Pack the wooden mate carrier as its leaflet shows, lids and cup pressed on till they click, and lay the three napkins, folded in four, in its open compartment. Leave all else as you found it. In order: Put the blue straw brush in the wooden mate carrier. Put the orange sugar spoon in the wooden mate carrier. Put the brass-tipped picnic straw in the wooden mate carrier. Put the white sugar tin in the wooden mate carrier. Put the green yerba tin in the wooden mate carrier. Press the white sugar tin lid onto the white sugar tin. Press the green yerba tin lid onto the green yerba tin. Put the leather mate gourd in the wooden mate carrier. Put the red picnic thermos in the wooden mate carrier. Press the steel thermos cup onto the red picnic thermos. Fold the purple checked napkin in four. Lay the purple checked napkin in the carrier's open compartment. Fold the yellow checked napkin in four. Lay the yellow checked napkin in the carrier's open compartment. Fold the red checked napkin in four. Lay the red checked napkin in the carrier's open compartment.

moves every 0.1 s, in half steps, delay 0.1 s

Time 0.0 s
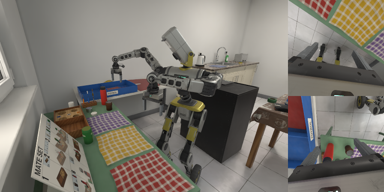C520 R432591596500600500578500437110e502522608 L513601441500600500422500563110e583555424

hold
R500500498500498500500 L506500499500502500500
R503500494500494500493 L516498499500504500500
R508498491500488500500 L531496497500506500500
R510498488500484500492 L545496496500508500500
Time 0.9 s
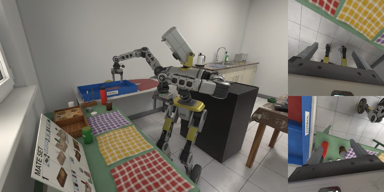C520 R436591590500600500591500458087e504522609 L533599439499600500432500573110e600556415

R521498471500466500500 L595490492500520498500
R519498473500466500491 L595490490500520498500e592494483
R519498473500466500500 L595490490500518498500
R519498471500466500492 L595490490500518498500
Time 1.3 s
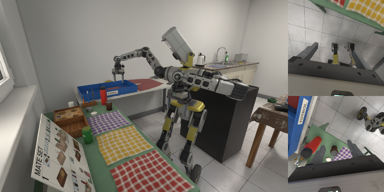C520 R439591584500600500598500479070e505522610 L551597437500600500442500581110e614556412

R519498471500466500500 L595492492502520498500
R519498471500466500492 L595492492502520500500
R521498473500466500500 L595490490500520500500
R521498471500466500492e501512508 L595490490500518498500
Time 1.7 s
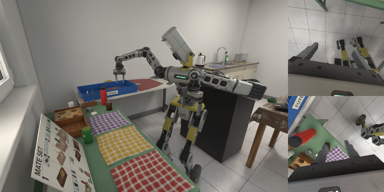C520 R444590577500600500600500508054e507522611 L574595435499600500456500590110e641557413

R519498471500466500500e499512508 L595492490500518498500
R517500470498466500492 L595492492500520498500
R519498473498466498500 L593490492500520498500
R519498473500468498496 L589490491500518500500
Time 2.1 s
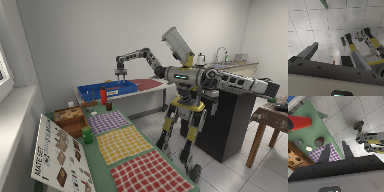C520 R448590571500600500594500534038e506524612 L595593433500600500469500595110e663558423

R516500476500472500500 L576492493500514500500
R514500480500478500500 L564496495500512498500
R509500485500484500500 L547496496500510498500
R506500491500488500500 L531496495500506500500
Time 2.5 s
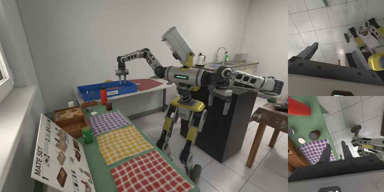C520 R451590567500600500587500549034e506524612 L609592432500600500479500598110e677559434

L517498497498504500500
R500500498500498500497
hold
R500500500 L500500500
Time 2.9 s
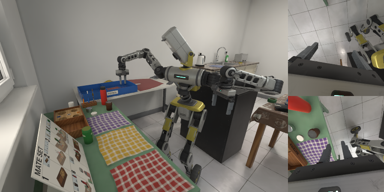C520 R452590566500600500585500552031e506525613 L611592431500600500480500598110e679559436

hold
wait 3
B500500495
B500500487
B500500479
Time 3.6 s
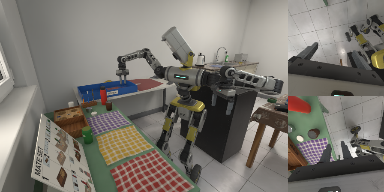C520 R452589568500600500586500551031e507525614 L609592431500600500482500598110e678559435

R500500502 B500500471
L498500500 B500500463
B500500455
B500500448
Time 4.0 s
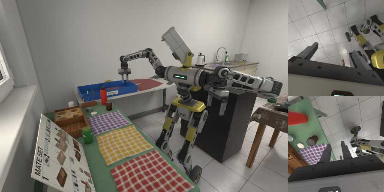C520 R457589583500600500591500541031e517525622 L598592429500600500493500600110e667559426

B500500442
R502500502 B500500437
B500500431
B500500427
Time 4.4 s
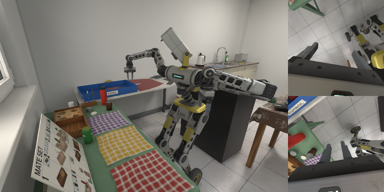C520 R470589607500600500597500523031e536524634 L579592429500600500512500599110e645559413

B500500423
L498500500 B500500420
B500500418
B500500418
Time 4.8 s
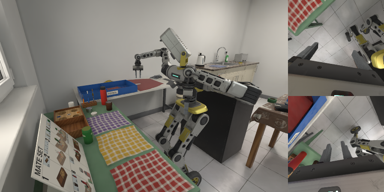C520 R491589633500600500600500499031e562525644 L555592434500600500535500594110e615559402

B500500418
B500500418
B500500419
B500500421
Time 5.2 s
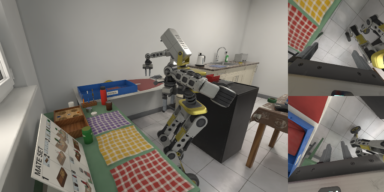C520 R520589654500600500597500475031e591525647 L532592446500600500557500582110e583559399

B500500425
B500500429
B500500434
L502500500 B500500439
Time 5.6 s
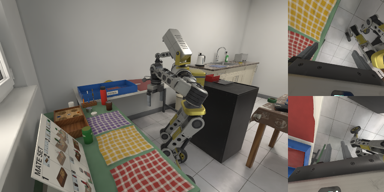C520 R545589665500600500590500456031e610525645 L517592458500600500572500570110e561559402

B500500445
B500500452
R498500500 B500500459
B500500467
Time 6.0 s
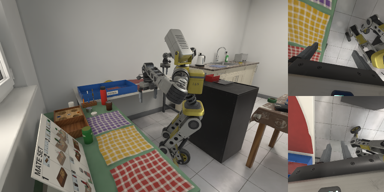C520 R568589670500600500581500441031e632525638 L506592471500600500583500556110e536559410

L500500498 B500500475
B500500483
R498500500 B500500492
B503500498
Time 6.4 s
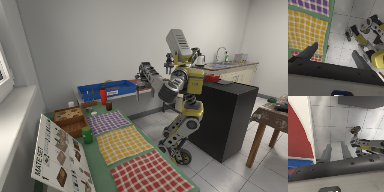C520 R576590671500600500578500437031e638525636 L503592476500600500586501551110e530559413

B511500500
B523500500
B534500500
B544500500
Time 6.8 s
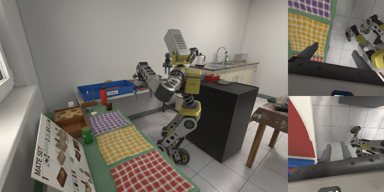C520 R568589674500600500578500437031e630525639 L495592479499600500586501552110e522559416

B552500500
B558500501
B563500501
L500500500 B566500500
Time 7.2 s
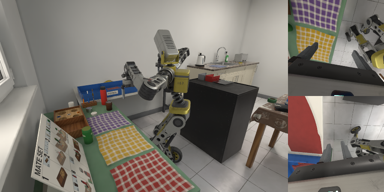C520 R544589682500600500578500437031e606525647 L471592487499600500586501552110e499559424

B567500500
B565500500
B562500500
B557500500
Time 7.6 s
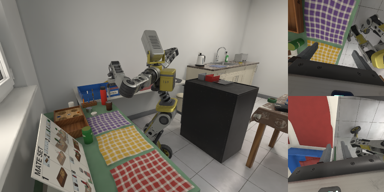C520 R517590692500600500578500437031e579525656 L444592496500600500586500552110e472559433

B550500500
B542500500
B532500501
B521500501
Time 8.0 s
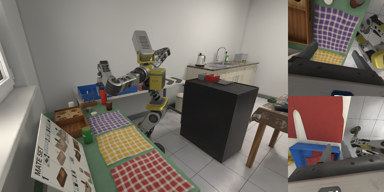C520 R499590698500600500578500437031e561525663 L426592502500600500586500552110e454559440

B510500500
B502500502
B499500509
B499500518
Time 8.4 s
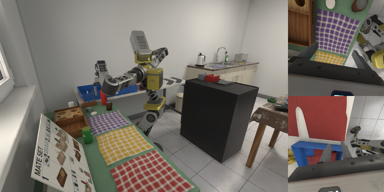C520 R496590698500600500579500438031e558525664 L425592502500600500585501553110e453559440

B500500527
R498500500 L500500498 B501500535
R498500500 B501500543
R498500500 B501500550
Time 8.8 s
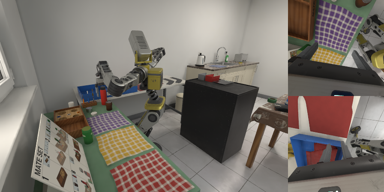C520 R484590697500600500583500445031e551525667 L430592495500600500580501560110e462559436

R498500500 B500500557
B500500563
B500500569
B500500573
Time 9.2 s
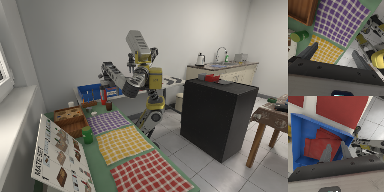C520 R459590690500600500592500461031e531525673 L443592482500600500568501573110e483559430

B500500576
B500500579
B500500581
R498500498 L502500498 B500500583
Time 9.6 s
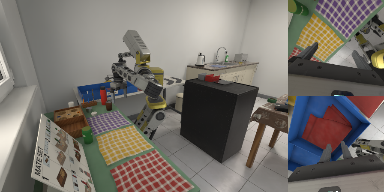C520 R426590672500600500599500486031e497525674 L465592467500600500547501588110e521559428

B500500583
R500500500 L500500500 B500500582
B500500579
B500500577
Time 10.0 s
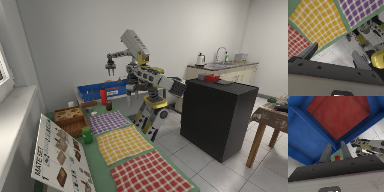C520 R401590648500600500599500511031e469525667 L489592459500600500524501597110e553559434

B500500574
B500500569
B500500564
B500500558
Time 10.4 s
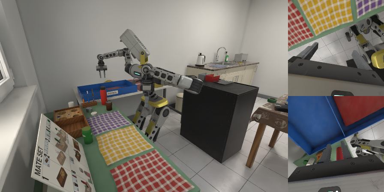C520 R386589625500600500596500529031e452525659 L508592456500600500505501600110e573559443

B500500551
R502500502 B500500544
L498500500 B500500537
B500500529
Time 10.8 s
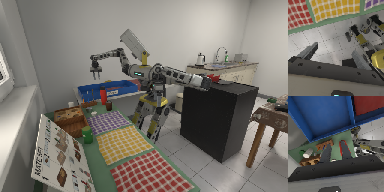C520 R377590607500600500590500543031e436525649 L523592457500600499490500600110e590559455

B500500520
B500500511
R500500502
L498500500
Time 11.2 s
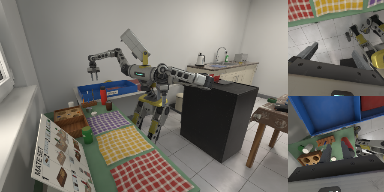C520 R375590600500600500588500548031e431525644 L528592458500600500485500599110e597559460

hold
L500500500
hold
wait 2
B503500501
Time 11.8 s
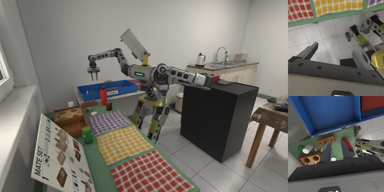C520 R375590600500600500588500548031e431525644 L528592458500600500485500599110e596559460

B514500505
B529500510
B542501514
B546501516
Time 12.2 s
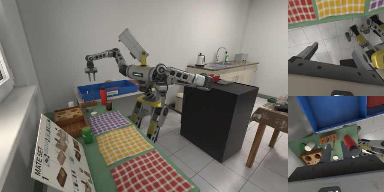C520 R367590588500600500587500550031e422525634 L523592451500600499482501598110e592559454

B539500514
B523500508
hold
hold
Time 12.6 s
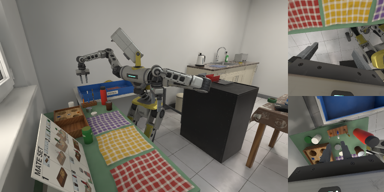C520 R358590575500600501585499553031e412525623 L518592442500600500480500598110e587559448

hold
hold
hold
hold
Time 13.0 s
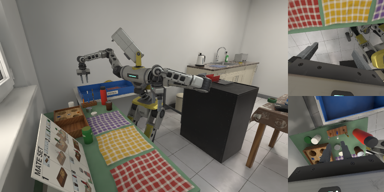C520 R359590576500600500585500552031e413525623 L519592443500600500480500598110e587559448

R502508500
R502520498
R505534497
R507546497500500500497
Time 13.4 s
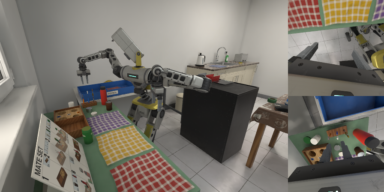C520 R359594576500600500585500552031e412525623 L519592443500600500480500598110e587559448

R509552497
R509554495
R507548497
R504538499
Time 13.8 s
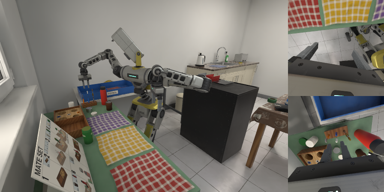C520 R361605575500600500585500553028e410527623 L519592443500600500480500598110e587559448

R502532498
R500530498
R500530500
R500528500
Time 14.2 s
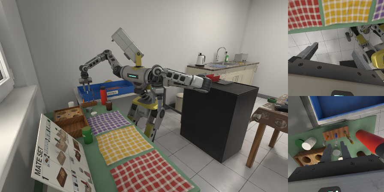C520 R361611575500600500585500553028e408528622 L519592443500600500480500598110e587559448

R500526500
R500520500
R500510500
hold
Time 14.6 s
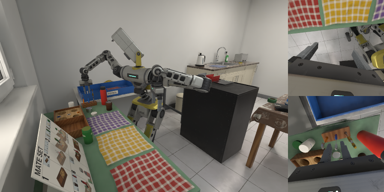C520 R361616575500600500585500553028e406529622 L519592443500600500480501598110e587559448

hold
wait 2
R500500500500502500497
hold
R500500500500500500497
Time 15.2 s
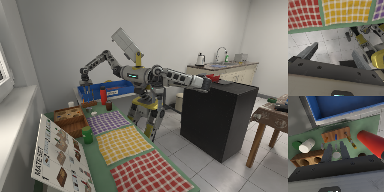C520 R361616575500600500585500552025e406529622 L519592443500600500480500598110e587559448

hold
R500500500500500500497
hold
R500500500500500500497
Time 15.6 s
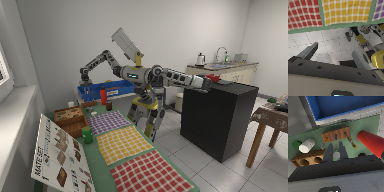C520 R361616575500600500585500552019e406529622 L519592443500600500480501598110e587559448

hold
R500500500500500500497
hold
R500500500500500500497
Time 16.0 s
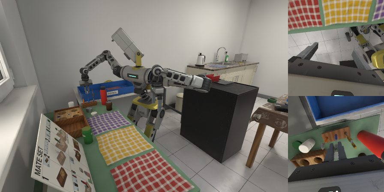C520 R361616575500600500585500552013e406529622 L519592443500600500480501598110e587559448

hold
R500500500500500500497
hold
hold
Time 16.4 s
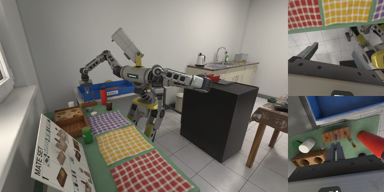C520 R361616575500600500585500552007e406529622 L519592443500600500480501598110e587559448

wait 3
R500490500
R500478500
R500468500
R500462500
